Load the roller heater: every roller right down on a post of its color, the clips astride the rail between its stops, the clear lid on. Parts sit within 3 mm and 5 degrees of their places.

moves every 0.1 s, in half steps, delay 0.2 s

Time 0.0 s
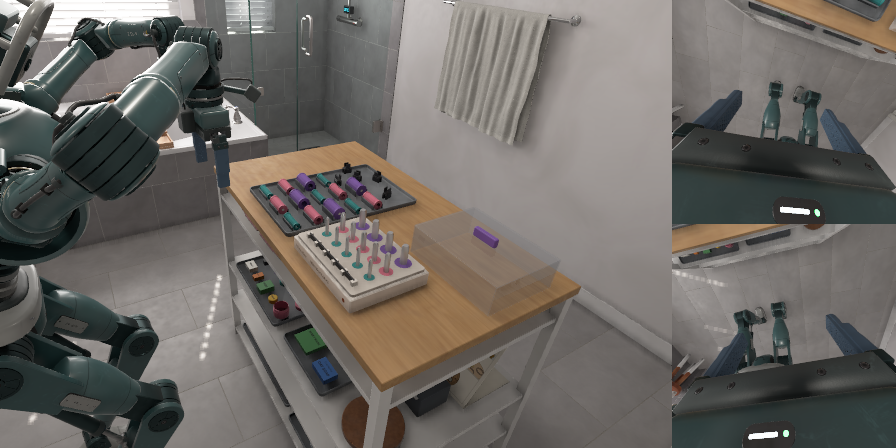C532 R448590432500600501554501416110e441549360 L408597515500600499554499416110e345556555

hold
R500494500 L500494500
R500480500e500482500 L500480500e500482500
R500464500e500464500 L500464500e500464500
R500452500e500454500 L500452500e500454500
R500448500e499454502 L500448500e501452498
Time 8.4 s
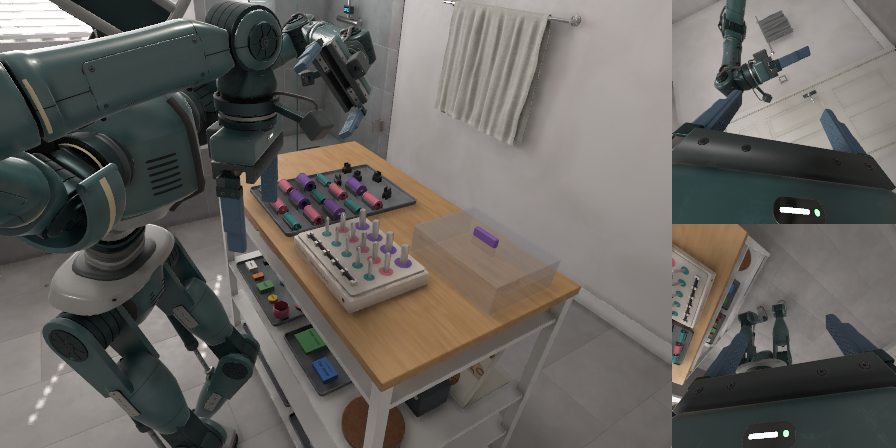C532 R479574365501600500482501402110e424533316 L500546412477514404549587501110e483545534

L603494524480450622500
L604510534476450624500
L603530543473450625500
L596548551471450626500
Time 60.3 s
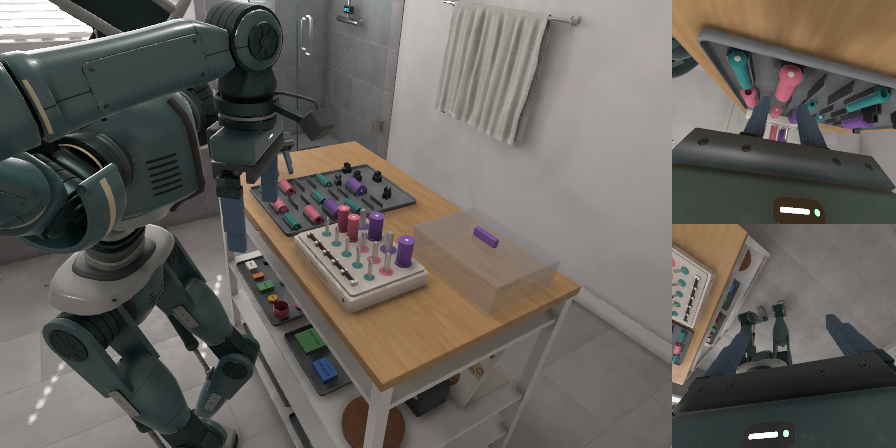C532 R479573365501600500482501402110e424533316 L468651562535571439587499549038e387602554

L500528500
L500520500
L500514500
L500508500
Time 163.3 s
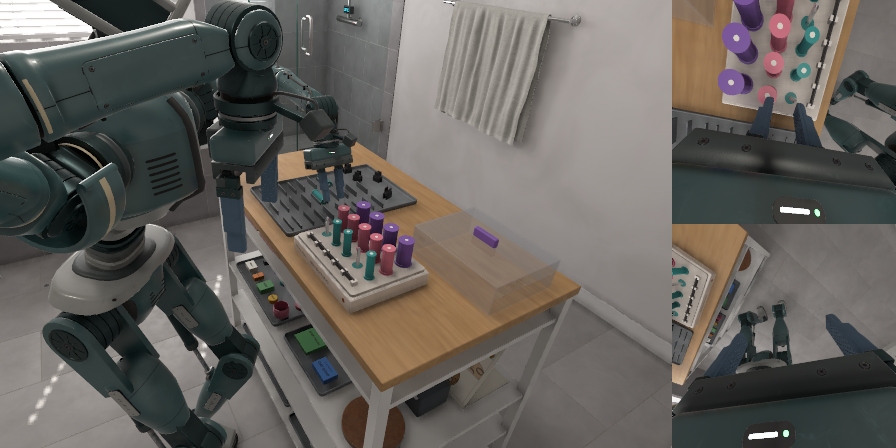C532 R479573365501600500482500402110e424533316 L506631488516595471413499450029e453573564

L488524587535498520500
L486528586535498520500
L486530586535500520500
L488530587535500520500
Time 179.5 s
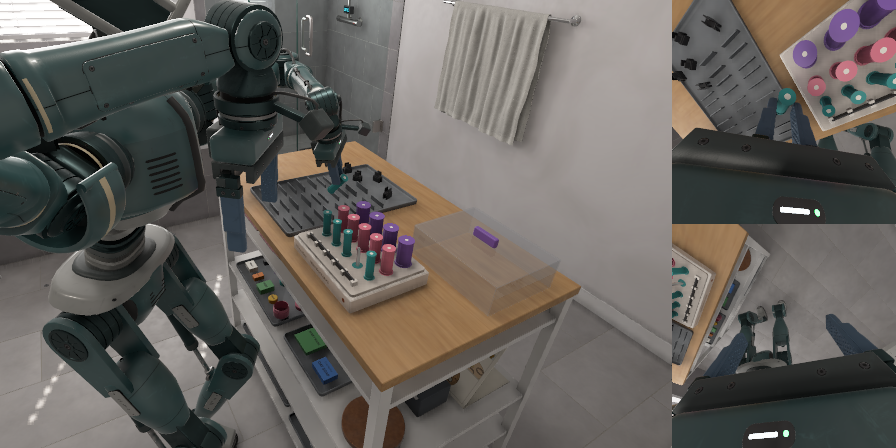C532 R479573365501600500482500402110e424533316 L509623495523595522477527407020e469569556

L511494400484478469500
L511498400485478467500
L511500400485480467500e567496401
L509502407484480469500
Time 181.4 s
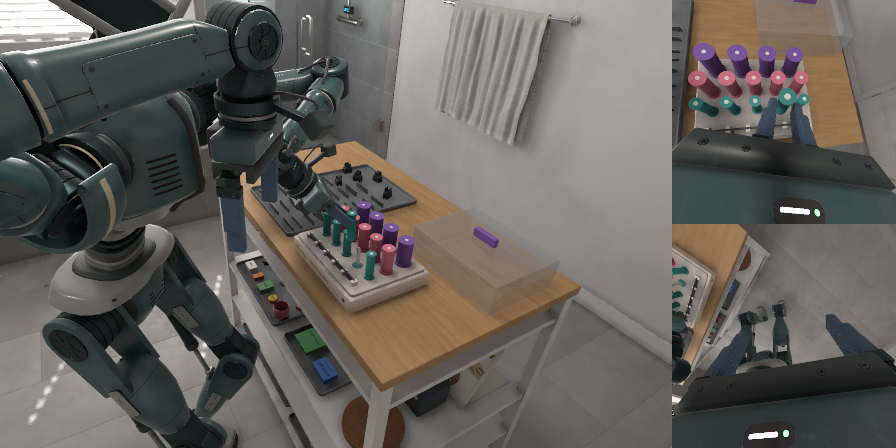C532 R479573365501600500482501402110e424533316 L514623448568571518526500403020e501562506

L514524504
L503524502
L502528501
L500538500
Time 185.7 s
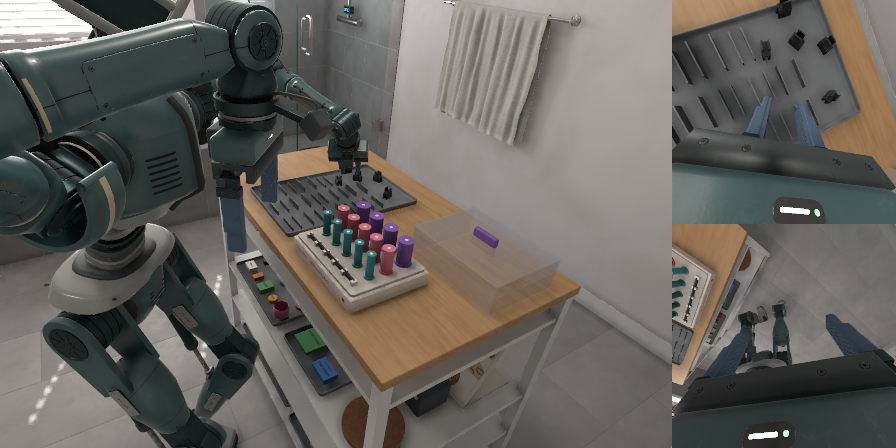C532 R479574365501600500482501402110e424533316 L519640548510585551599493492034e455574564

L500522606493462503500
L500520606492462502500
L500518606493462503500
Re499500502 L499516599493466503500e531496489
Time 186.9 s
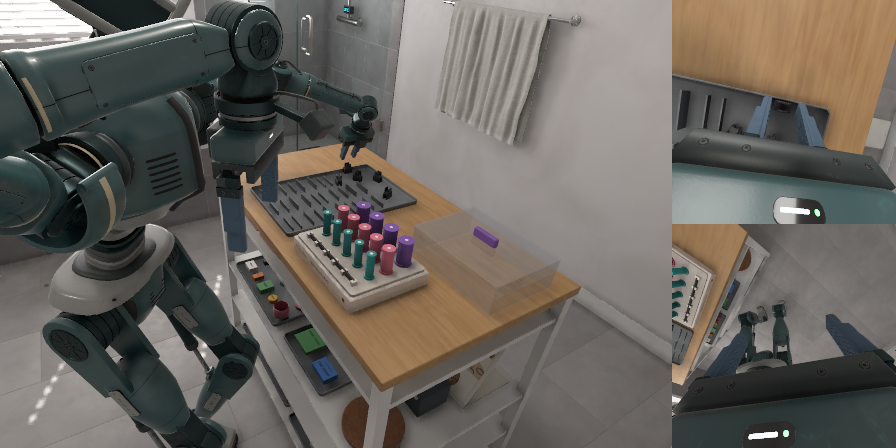C532 R479573365501600500482501402110e424533316 L518650598479591536587500550034e461576561

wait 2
L503512499
L506526499500502500494
L504534500
L503530502
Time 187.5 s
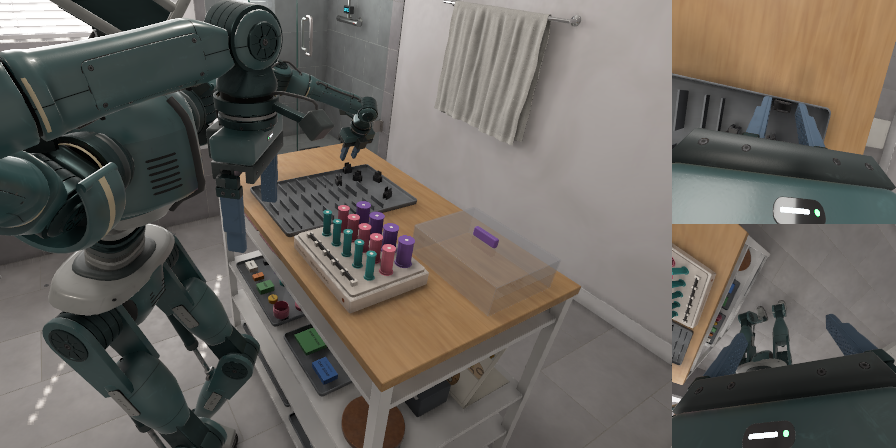C532 R479573365501600500482501402110e424533316 L519652598479591537587500550034e462576560

L502520501
L501512498
hold
L500502500
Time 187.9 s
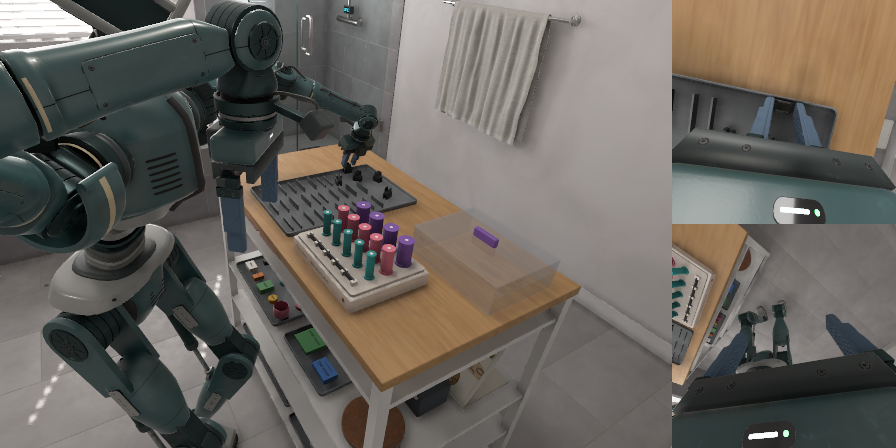C532 R479573365501600500482501402110e424533316 L520657598479591537587500549028e464578559

hold
hold
L500500500500500500472
hold
hold
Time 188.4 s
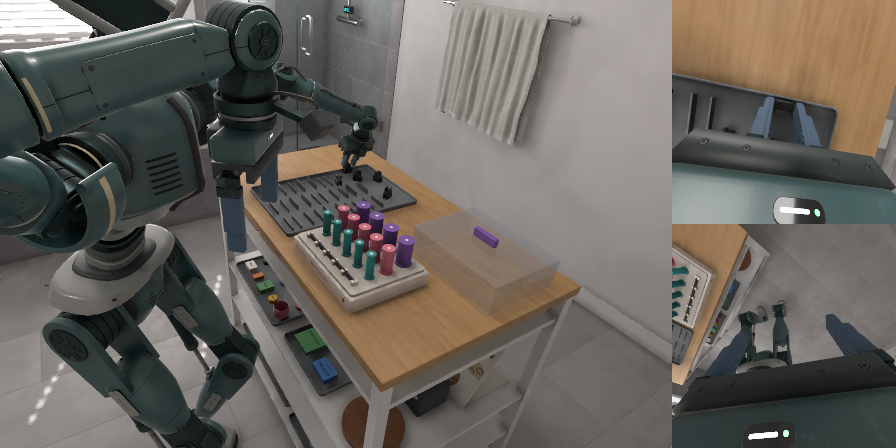C532 R479573365501600500482501402110e424533316 L520658598479591537587500549028e464578559

hold
hold
hold
L500486500
L500470500
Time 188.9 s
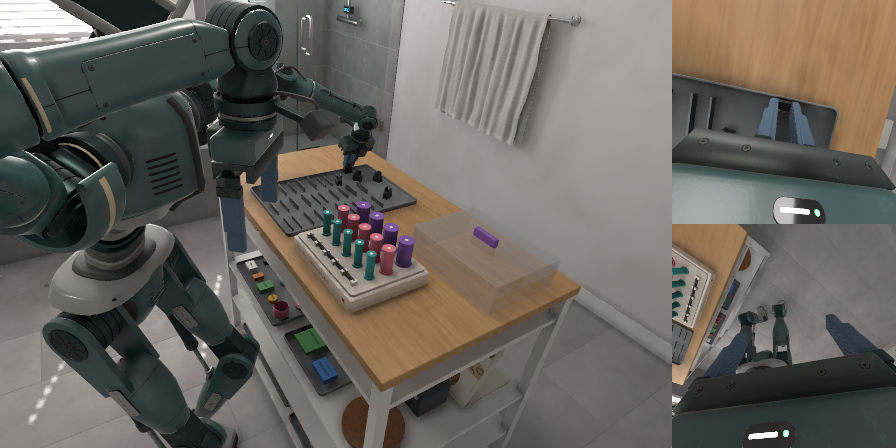C532 R479573365501600500482501402110e424533316 L520658598479591537587500549017e464578559

L499456497
L499446490500502500500
L496444472500508500500
L491448450500514500500
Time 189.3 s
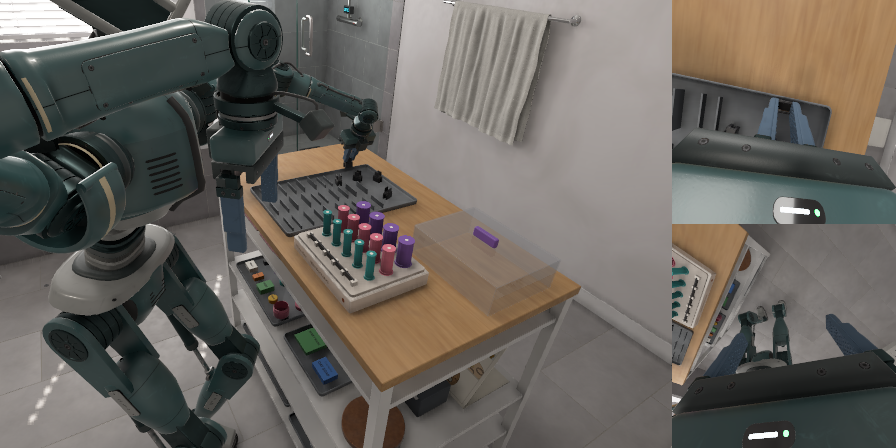C532 R479573365501600500482501402110e424533316 L519651597479591537587500549017e462577560

L489454424500520500500
L487458407500526500500
L486462399500532500500
L486464394499534502500
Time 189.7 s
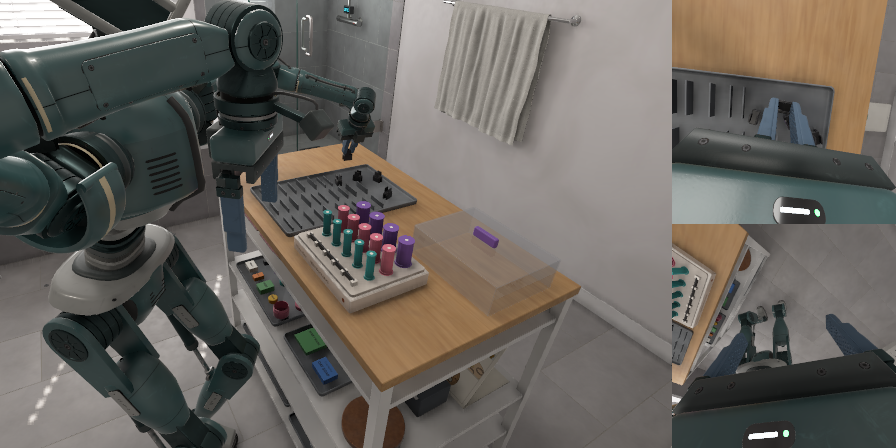C532 R479573365501600500482500402110e424533317 L518640584485591539593499538017e453575564

L484468393499536502500
L485472392499538502500
L486474394499538502500
L486476394499536502500
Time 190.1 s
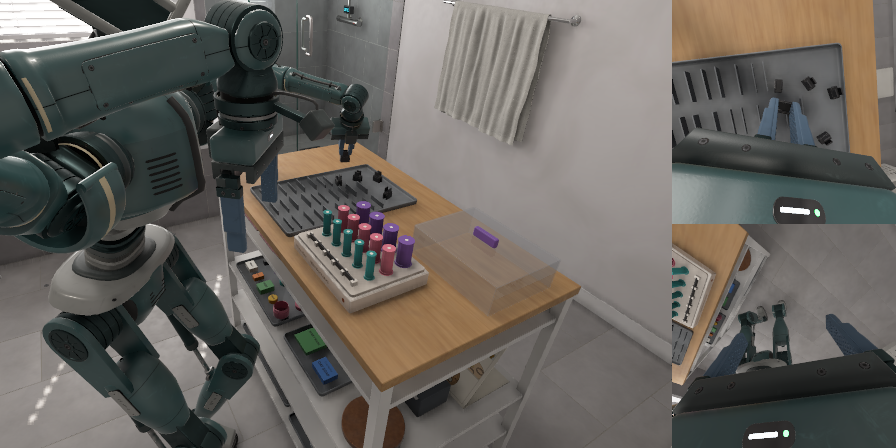C532 R479574365501600500482500402110e424533317 L514632562496590543599499512017e447575566

L484480393499536502500
Re502500501 L485484392499538502500e531484489
L485486392499538502500
L486486394499538502500
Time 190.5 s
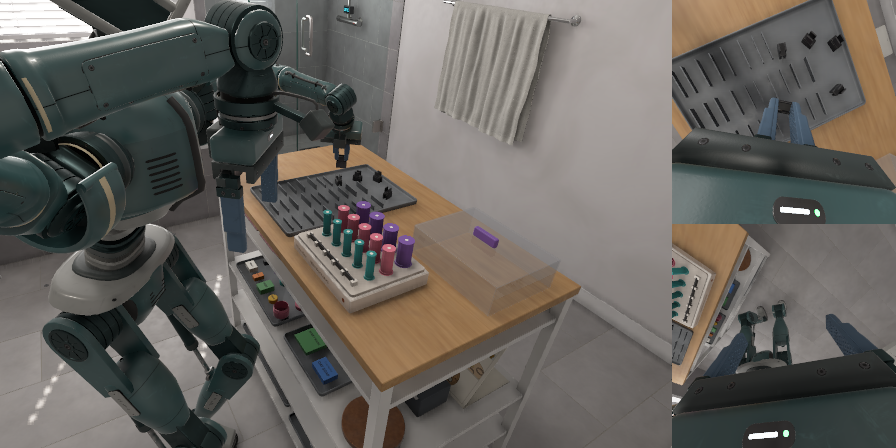C532 R479573365501600500482500402110e424533317 L511627539507590542599499484017e449574565

L485490396499538502500
L486492394497538501500
L486496394497536501500e565478461
L486500394499536502500e571472450
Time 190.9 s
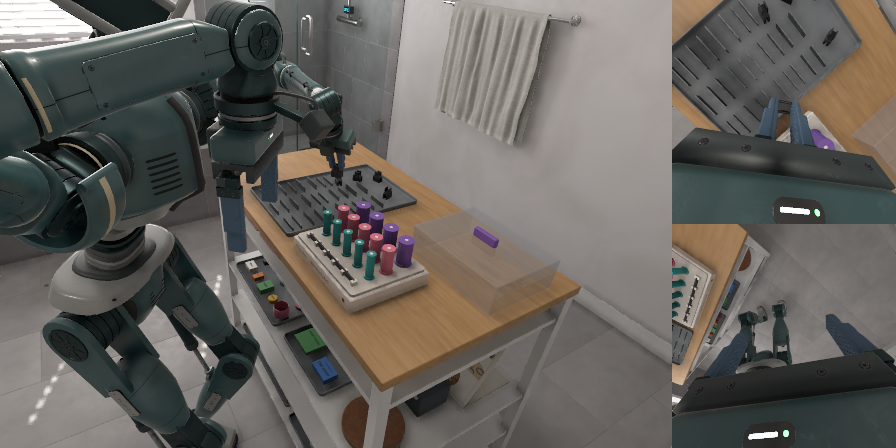C532 R479573365501600500482500402110e424533316 L508624516519590539590500457017e459570561

L486504394500538500500
L484508393500538500500
L486512394499536502500
L486516394499536502500e571492417
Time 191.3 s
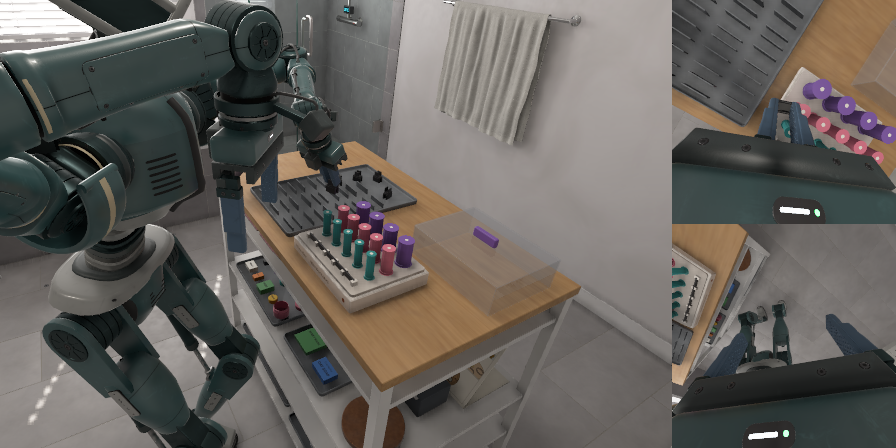C532 R479574365501600500482500402110e424533317 L504624493529590532575500433017e475565551

L488522403498530499500e562494416
L488530414498524499500e552502421
L492538438499518502500
L495540464499510502500
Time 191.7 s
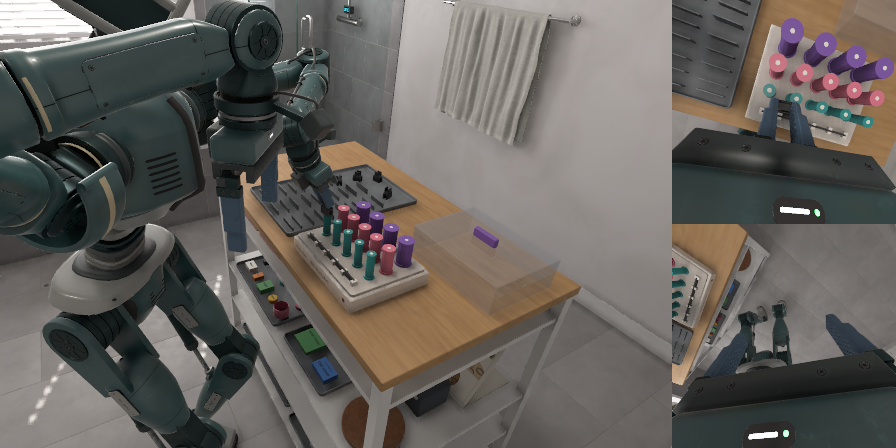C532 R479573365501600500482500402110e424532316 L501628472535590524557500418017e490563534

L498534485498504499500
L499524494
L500514500
L500510500
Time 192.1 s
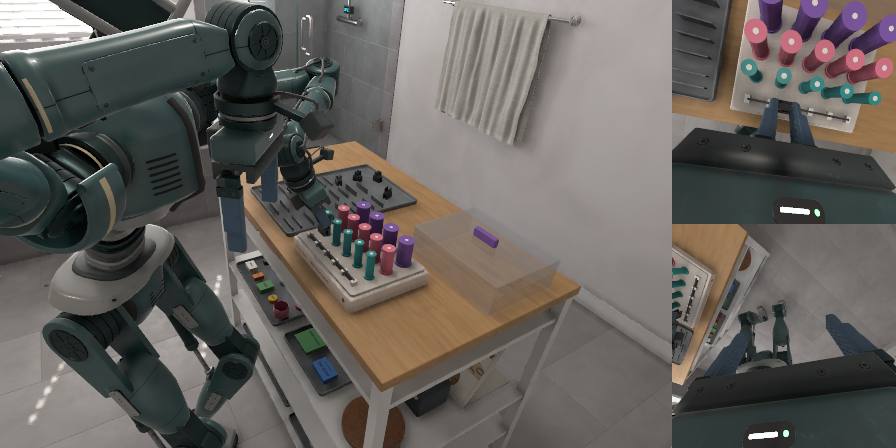C532 R479573365501600500482501402110e424533317 L500636464536591521551500414017e496567524

hold
hold
hold
hold
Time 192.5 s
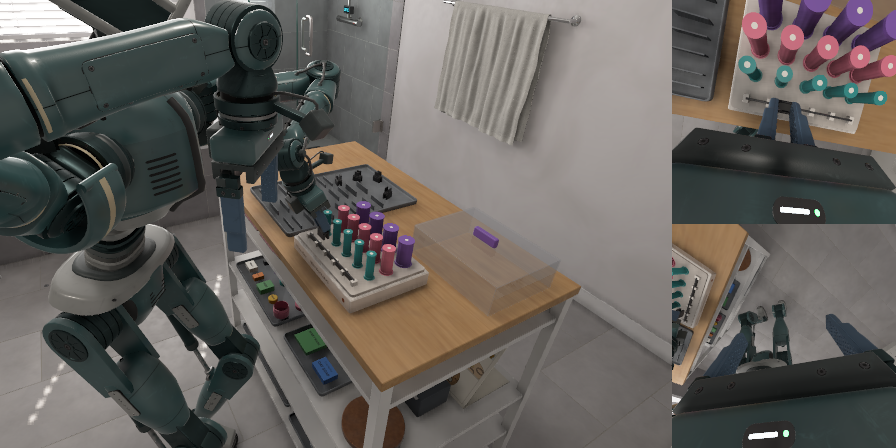C532 R479573365501600500482501402110e424533317 L500637464537591521551500414017e496568523

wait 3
L498516499
L497530501501502503500
L497532501
L498526499
L498526499
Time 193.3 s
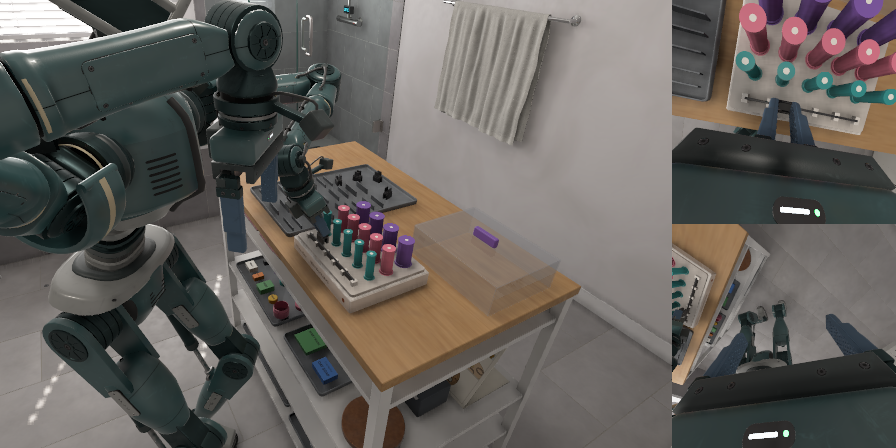C532 R479574365501600500482501402110e424533317 L500641464536591522551501414017e496570523

L500526500
L499528502e502512497
L499534502499500502500e504510498
L499530502e500512496
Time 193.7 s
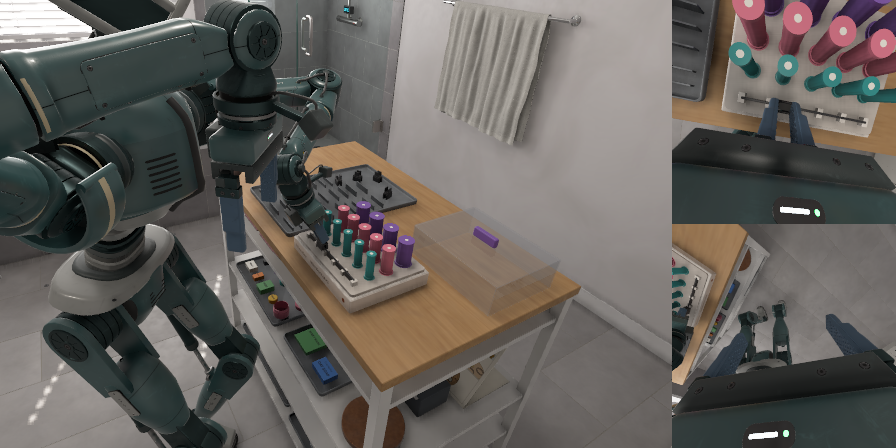C532 R479573365501600500482501402110e424533317 L500646464536591522550500414017e497573522

hold
hold
hold
L499510502
L499498502
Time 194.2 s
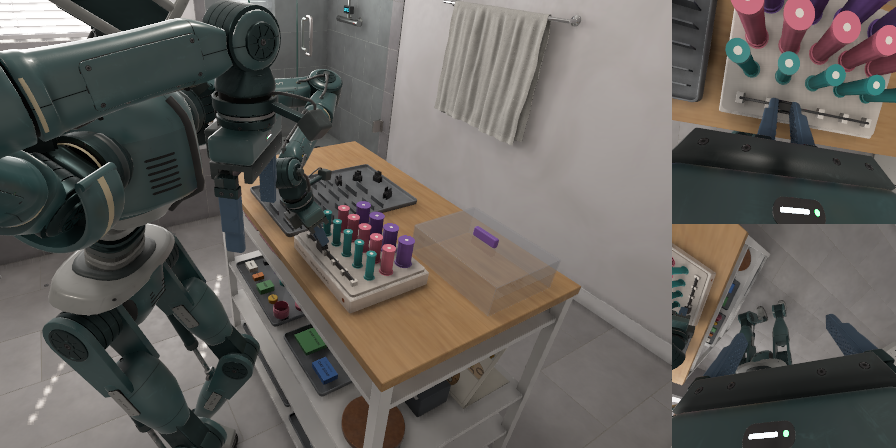C532 R478574365501600500482501402110e424533316 L500647464537590521550500414017e497574521

L499496502
hold
hold
hold
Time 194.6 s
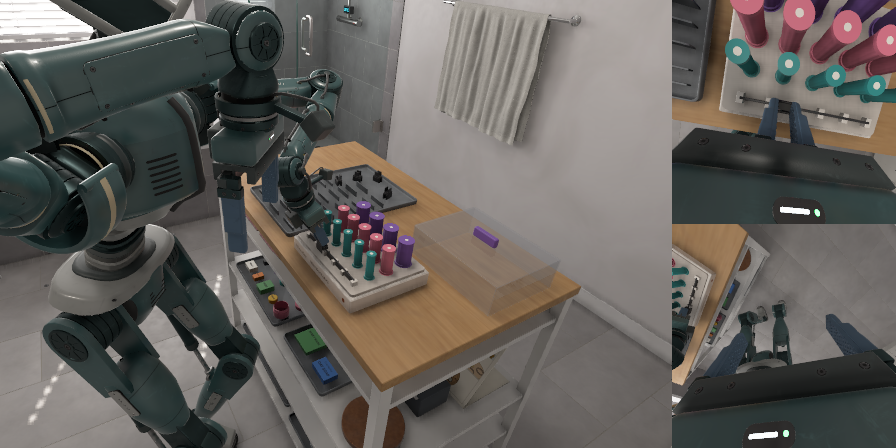C532 R479574365501600500482501402110e424533316 L500647464536591521550500414017e497574522

L499496502502500501510
L499496502502500501509
hold
hold
hold
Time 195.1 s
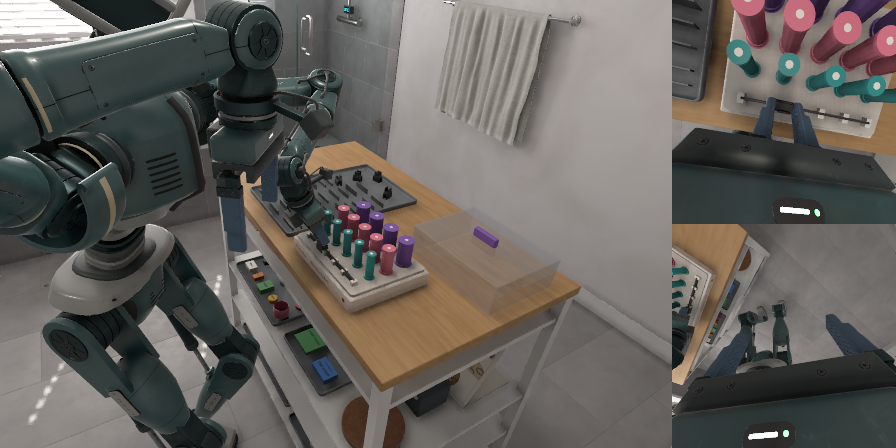C532 R479573365501600500482501402110e424533317 L500647464536591521550500414026e497573522

hold
L500486500
L500472500
L501458503
L504448509
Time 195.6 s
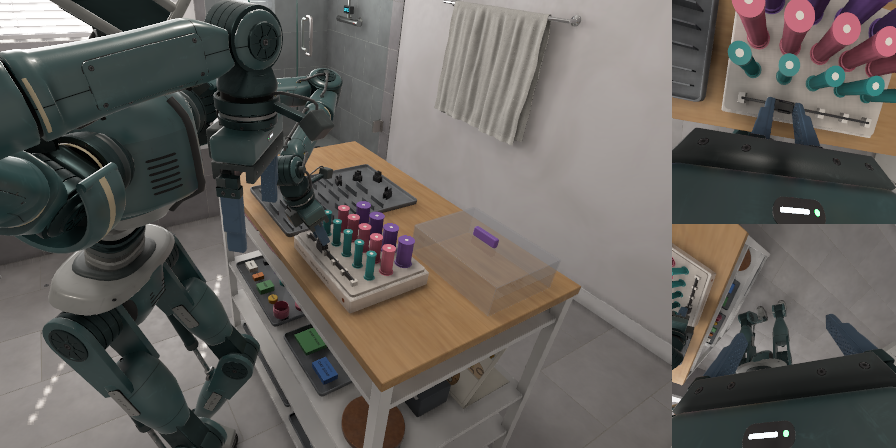C532 R479573365501600500482501402110e424533316 L500646464535591521550501414026e497573522

L513450532500498500500
L522462556500496500508e460474567
L530474580500496500500e442484584
L535482595500496500500e426496595
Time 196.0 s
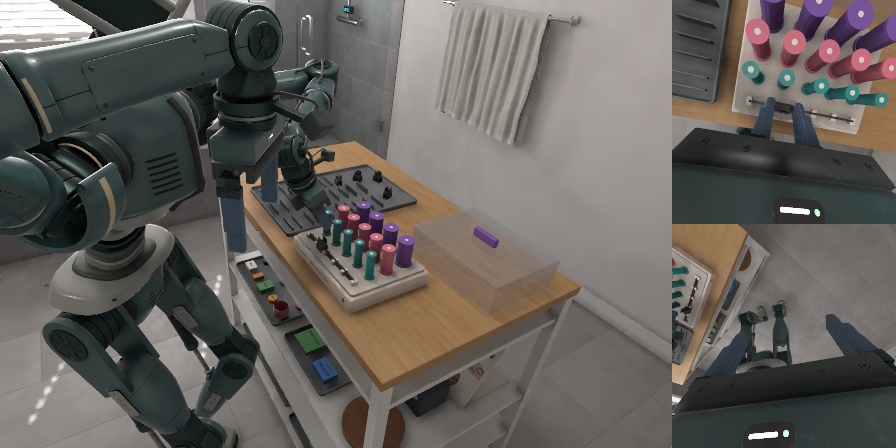C532 R479574365501600501482501402110e424533316 L501635467535591521551500414026e494567528

L538490602500494500500
L538496602501492498500
L539502600503492499500
L539508600502492501500
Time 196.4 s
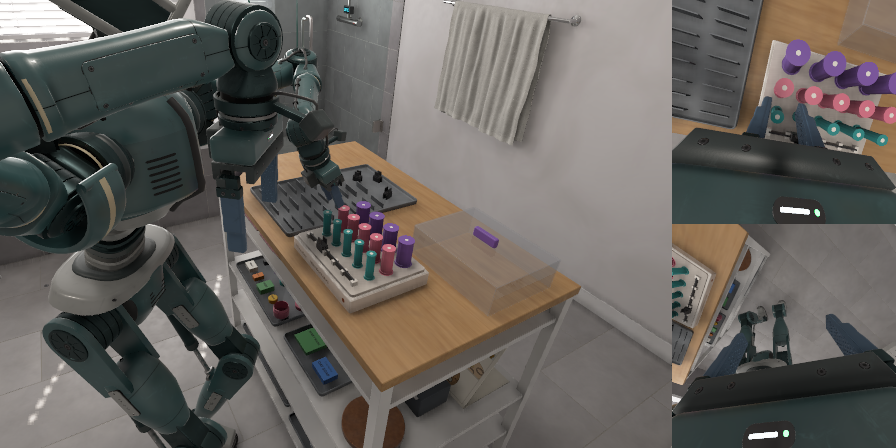C532 R479574365501600500482501402110e424533316 L508631486535591522554500416034e479566547

L538512602500492500500
L536516601501494498500
L537520599501494498500
L539522600502492501500
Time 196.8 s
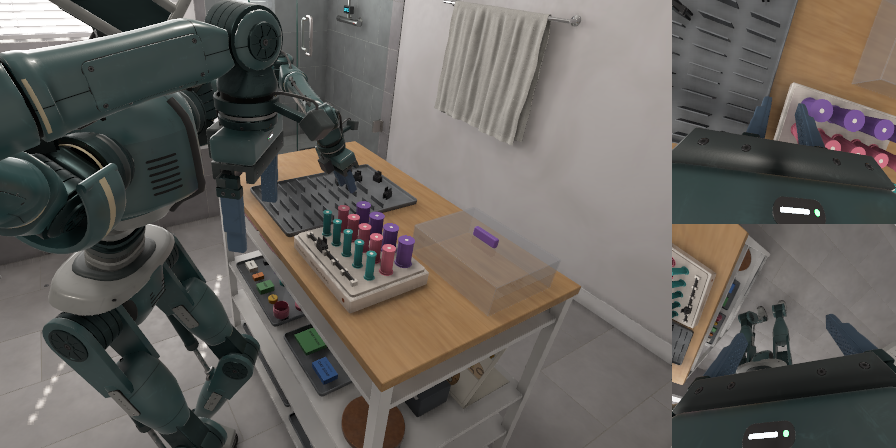C532 R479573365501600501482501402110e424533316 L517633508533591524558500419034e462571560

L539524600502492501500
L537524599501494498500
L537524599501494498500
L537524599500492500500
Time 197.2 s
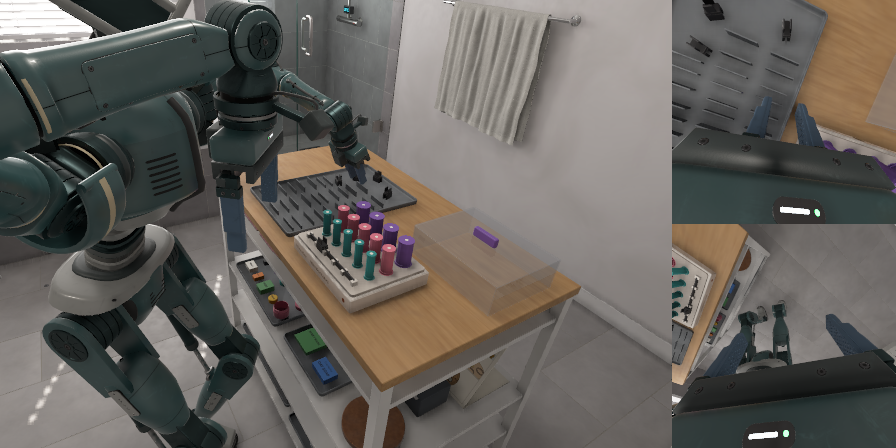C532 R479573365501600500482501402110e424533316 L525637530532591526563500422034e452574565

L539526600500492500500
L539526600501494498500
L537524599501494498500e514496497
L536522596500494500500e523494493
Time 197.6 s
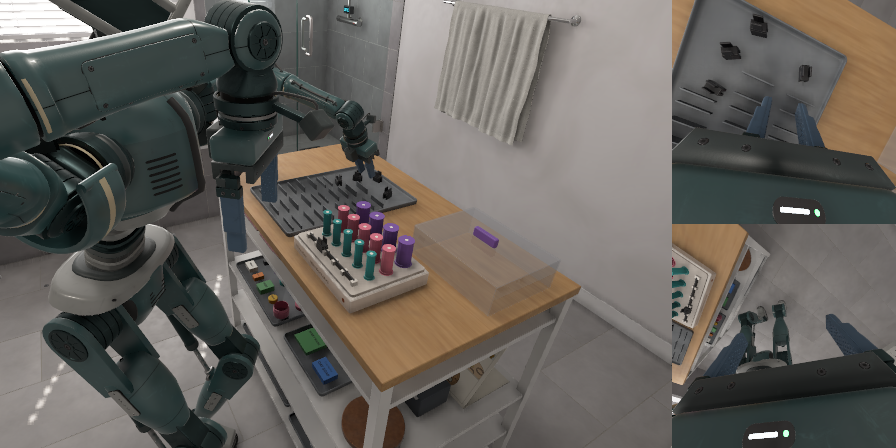C532 R479573365501600500482501402110e424533316 L533643552531591528567500425034e449575566

L538520594500494500500e531494489
Re499498502 L535518588e535498486
Re502506501 L526514564500496500500
L518510539
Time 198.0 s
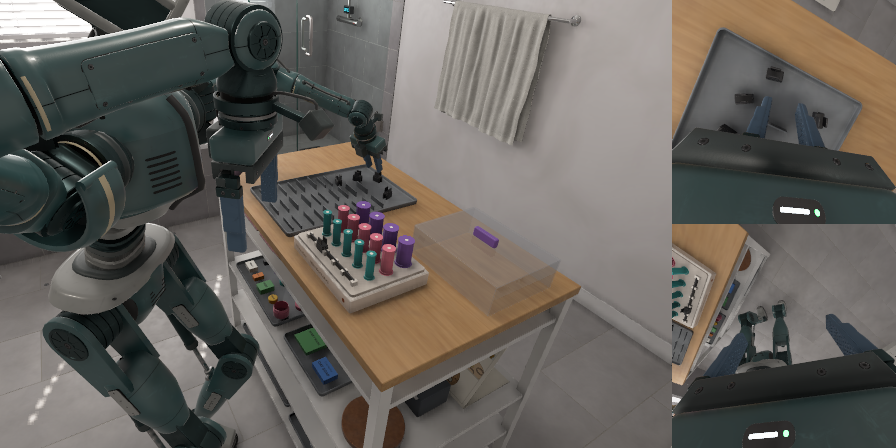C532 R479574365501600500482500402110e424532316 L541648573530591529570500429034e453575564

L508506517
hold
hold
hold
